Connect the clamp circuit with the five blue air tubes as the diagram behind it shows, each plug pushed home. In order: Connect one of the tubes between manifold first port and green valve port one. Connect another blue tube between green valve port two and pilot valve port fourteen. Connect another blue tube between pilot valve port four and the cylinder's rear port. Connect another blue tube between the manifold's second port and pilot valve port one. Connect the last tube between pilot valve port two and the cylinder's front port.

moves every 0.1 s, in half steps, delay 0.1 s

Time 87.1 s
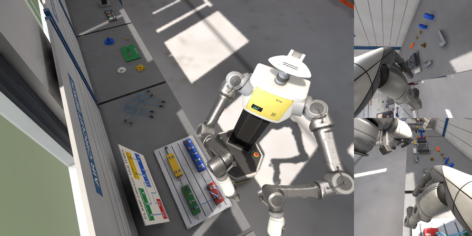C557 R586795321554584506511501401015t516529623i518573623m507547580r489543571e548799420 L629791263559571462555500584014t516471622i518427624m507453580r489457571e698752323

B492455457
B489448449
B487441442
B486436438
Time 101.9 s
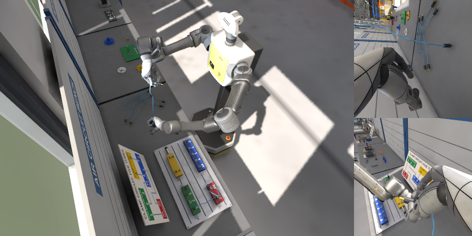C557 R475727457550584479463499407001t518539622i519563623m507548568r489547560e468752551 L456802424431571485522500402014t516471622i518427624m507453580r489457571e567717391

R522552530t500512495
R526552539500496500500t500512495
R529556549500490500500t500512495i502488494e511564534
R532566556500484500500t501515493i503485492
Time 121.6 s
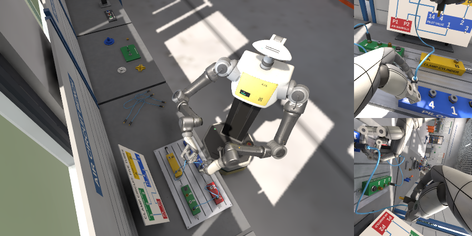C557 R516792363453552429583498444001t518539622i520563624m507549567r489547560e510799490 L543831371448575542560497580000t518459621i519434624m507452567r489453560e668812393

L501502504t507472484
L501500502t507472484
Lt507472484
Lt507472484
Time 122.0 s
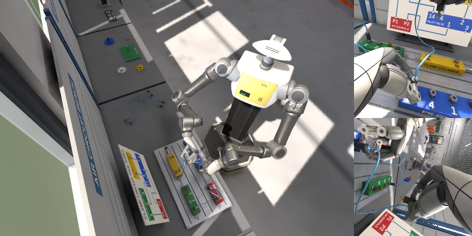C557 R516792363453552429583498444001t518539622i520563624m507549567r489547560e510800490 L543831371449575542560497580000t518459622i519434624m507452567r489453560e668812393

Lt508472484
Lt508472484
Lt508472484
Lt506480490i503518491
L503502501t502494498i501506498
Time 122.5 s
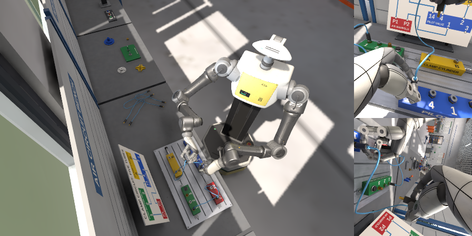C557 R516792363453552429583498444001t518539622i520563624m507549567r489547560e510799490 L543831371449575542560497580000t518459622i521435624m507452567r489453560e668812393

L503500501t500501500i499500500
L502498499i498499500
L503496501t500501500i499499500
L503486501498500501500i499499500
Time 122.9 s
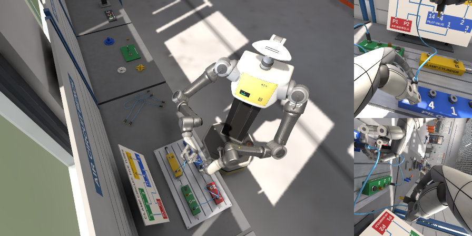C557 R516792363453552429583498444001t518539622i520563624m507549567r489547560e510800490 L543830371449575542560497580003t518461622i520433624m507452567r489453560e668812393

L500478500496500501500t500503500i499497500
L500472500494500502500t499508500i499495499m500501504r500502504
L500474500i499497499m500502507r500503507
L500482500m500502508r500503507
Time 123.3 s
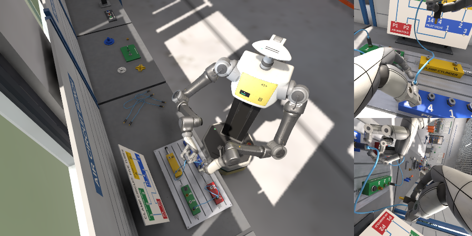C557 R516792363453552429583498444001t518539622i520563624m507549567r489547560e510799490 L542826370448576540560500580010t517467622i519429623m507453571r489455564e667812392

Lt500501500i500501500m500500507r500501506
Li500501500m500499505r500501504
L503498501m500499504r500500503
hold
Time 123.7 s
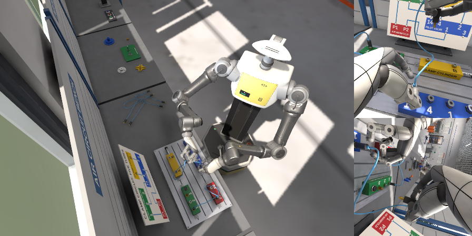C557 R516792363453552429583498444001t518539622i520563624m507549567r489547560e510799490 L542825370448576540560499580011t517468622i518429623m507453579r489457571e667811392

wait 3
Rt504513495i501490495 L501498502499500503500
L499498503t501496500i500504500
L500498504
Lt501496500i500504500
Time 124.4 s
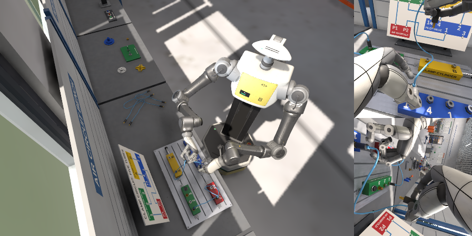C557 R516792363453552429583498444001t518539622i519563623m507549567r489547560e510799490 L541825370447575540560500580008t517467622i518431623m507453580r489456571e667812392

Lt500496500i500505500
Lt500496500
Lt501496500i501505500
L503502501t501496500i501505500
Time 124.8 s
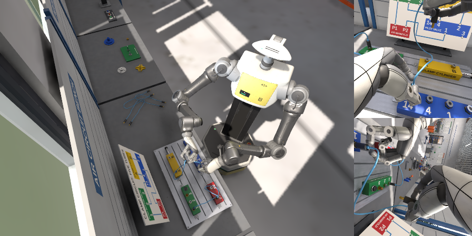C557 R516792363453552429583498444001t518539622i519563623m507549567r489547560e510799490 L541825371447575540560500580001t518462622i519436624m507453580r489456571e667812392

L504504499t501496500i501505500
L504508499t500496500i500505500
L504512500t500501500i499500500
L504518500t500495498i500505497m500500499r500500499
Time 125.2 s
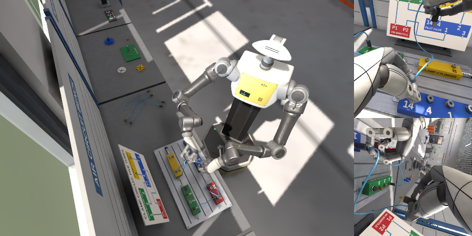C557 R516792363453552429583498444001t518539622i519563623m507549567r489547560e510799490 L541826371447575540561501580000t518459622i519440624m507453580r489456571e667812393

L504528500i501505498m500500498r500500498
L502534499
L502538499t501494499i501506498m500500498r500500498
L500536500t501493499m500500498r500500498
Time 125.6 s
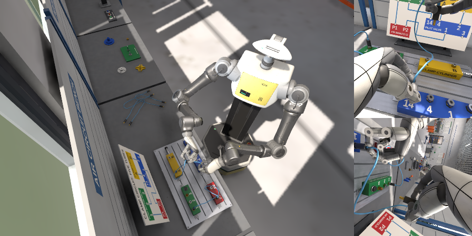C557 R516792363453552429583498444001t518539622i519563623m507549567r489547560e510799490 L542828371446575539561501580000t518459621i520441623m507453578r489456569e667812393

L503536501
L503534501t501491499i501508497m500500498
L503528501
L504520500t501490499i501509497m500500498r500499499
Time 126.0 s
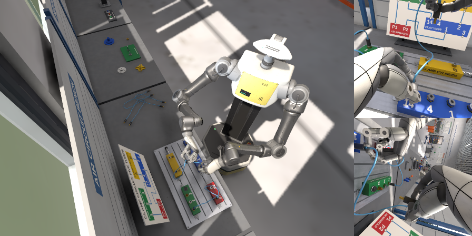C557 R516792363453552429583498444001t518539622i519563623m507549567r489547560e510799490 L542828371446575539561502580000t518459620i520441622m507453576r489456567e667812393

L504512500t501489498i502510496
L504506500t501488498i502511496r500500498
L504504500t501488497i502511495m500500499r500500499
Lt501487496i501512494r500500499
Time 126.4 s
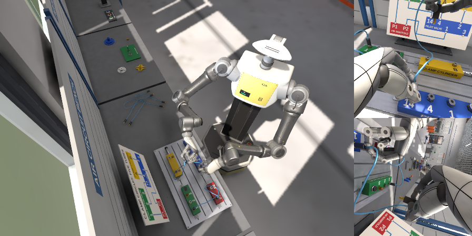C557 R516792363453552429583498444001t518539622i519563623m507549567r489547560e510800490 L542827370447575540561501580000t518458621i520441623m507453574r489456566e667812393

Lt501486495i501513493m500500499
Lt501486494i502514492r500500499
L503506501t501485494m500500499
Lt502484493i503515491
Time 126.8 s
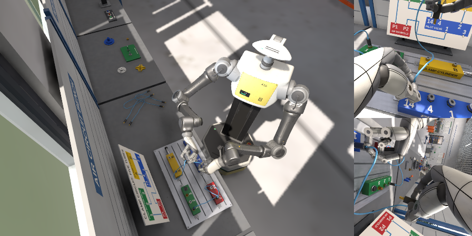C557 R516792363453552429583498444001t518539622i519563623m507549567r489547560e510799490 L542827370447575540561501580000t518458622i522442623m507453573r489456565e667812393

Lt501484494
Lt502483494i500515491m500500499r500499499
Lt502481493i504517490
Lt502481492i504517489
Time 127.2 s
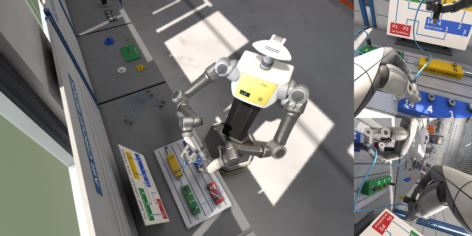C557 R516792363453552429583498444001t518539622i519563623m507549567r489547560e510799490 L542827370447575540561501580000t518458622i519441624m507453572r489455564e667812393

Lt502480491i504518488m500500499r500500499
Lt502479491i504519488
Lt502479490i504520487
Lt502478490m500499499
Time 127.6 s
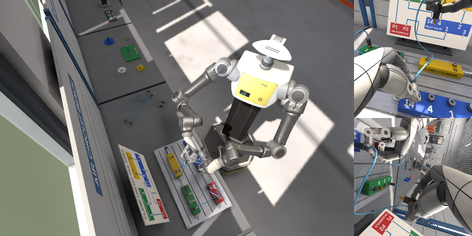C557 R516792363453552429583498444001t518539622i519563623m507549567r489547560e510799490 L542827370447575540561501580000t518458622i520441624m507453571r489455563e667812393

Lt502477489i504521486r500500499
Lt503477489
Lt502476489i504522485m500500499r500499499
Lt503475488i505523484
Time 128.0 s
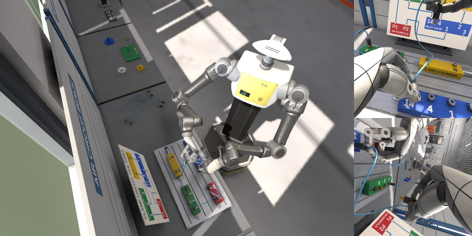C557 R516792363453552429583498444001t518539622i519563623m507549567r489547560e510799490 L542827370447575540560501580000t518458622i520441624m507452570r489455562e667812393

Lt503475488
Lt503474487i505524483m500500499r500500499
Lt503473487
Lt503473486i505525482
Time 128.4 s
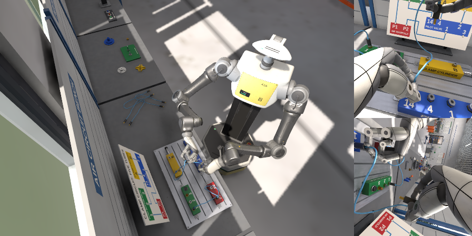C557 R516792363453552429583498444001t518539622i519563623m507549567r489547560e510799490 L542827370447575540561501580000t518458622i520441624m507452569r489454561e667812393

Lt503472485m500500499
Lt503472485
Lt503472485r500499499
Lt503472485i505526481
Lt503472485
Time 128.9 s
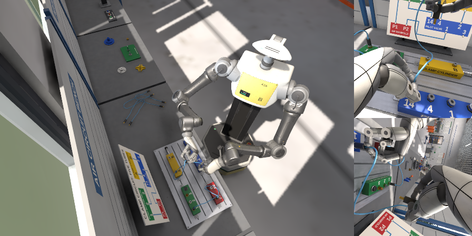C557 R516792363453552429583498444001t518539622i519563623m507549567r489547560e510799490 L542827370447575540560501580000t518458622i520441624m507452568r489453560e667812393

Lt503472485
Lt503472485
Lt503472485
Lt503472485
Lt503472485
Lt503472485
Lt503472485
Lt503472485
Lt503472485
Lt503472485
Lt503472485
Lt503472485
Lt503472485
Lt503472485
Lt503472485
Lt503472485
Lt503472485
Lt503472485
Lt503473486i505525482
L503500501t502483492i503516489m500500503r500502503
L503496501498500501500t499500498i500499497m500501506r500503507
Lt498512500i498487500m499501511r500501508
Lt498514501i498485501r500501506
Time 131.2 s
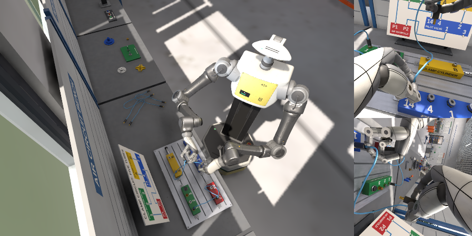C557 R516792363453552429583498444001t518539622i519563623m507549567r489547560e510800490 L542827370447575539560501580000t518461621i519438622m507453575r489456566e667813393

Lr500501505
L504496500t499504500i499497500m500500502
L507490497
R504500499 L513482491499500498500t500499500
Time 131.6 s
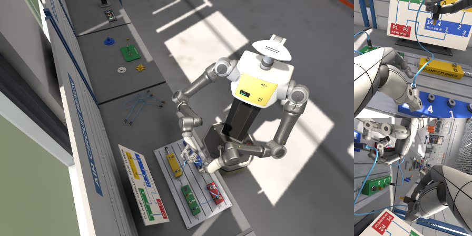C557 R516792363453552429583498444001t518539622i519563623m507549567r489547560e510799490 L542826370447575539560501580015t516471622i517427624m506453580r489457571e668812393

R506504487498502501500 L528470478495500493500
R508508471496504501500 L544456464487502483500e519462443
R513518446495508504500 L559444447478504472500e518438420
R518530420493510505500 L568438433470506460500
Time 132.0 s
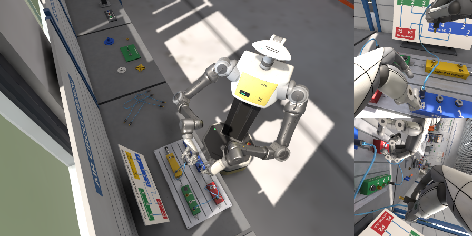C557 R517794357451550429581498442001t518539622i519563623m507549567r489547560e513802484 L550819363456584532561502579015t516471622i518427624m506453580r489457571e671806383

R522542397490514506500t503514494i502489495 L576438424464506452500
R524550386488516507500t504517492i503486493 L580442420458508447500
R524558384488516509500t504520491i503484492 L582448419456508446500
R523564388488516509500t504522489i503481489 L582450417456508446500
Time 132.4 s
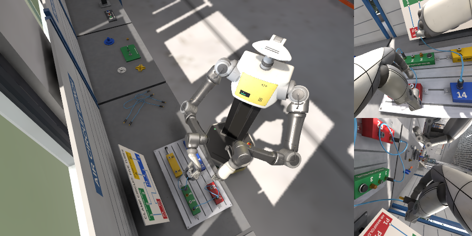C557 R520804334442544432575497434001t518539622i519563623m507549567r489547560e530808466 L567808345489599507565502576015t516471622i518427624m506453580r489457571e674788367

R524572401488516509500t505525488i504479488e603510417 L582456417455506444500
R521574417490514508500t505527486i505476486e592502428 L582462417453506445500
R517568440494510507500t505527486i504476485e578498442 L583466414452508448500
R513556461495506504500t505527485e564496456 L582468417453508450500
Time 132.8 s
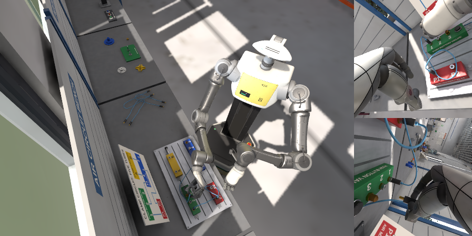C557 R523819316433537435569496427000t518539622i519562623m507549567r489547560e548809452 L585800326524594475570501572015t516471622i518427624m506453580r489457571e677772358

R507540480t505527485e543496473 L574472424457506455500
R502522495e524496484 L562480438464504462500
R499508503t505525487i505479488 L545486455475504473500
Rt504519491i503484492m500500499r500501499 L527490475483502483500
